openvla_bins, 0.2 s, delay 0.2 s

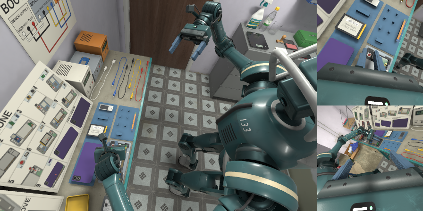R 95 -208 627, -56 83 -3, -65 -42 63, 110. L -206 174 706, -20 -14 97, 98 -5 20, 21. Base. Camera 750, 14 -51 -85

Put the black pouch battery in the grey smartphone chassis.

128 128 128 128 128 128 255 128 125 124 129 125 124 48 128 128 128
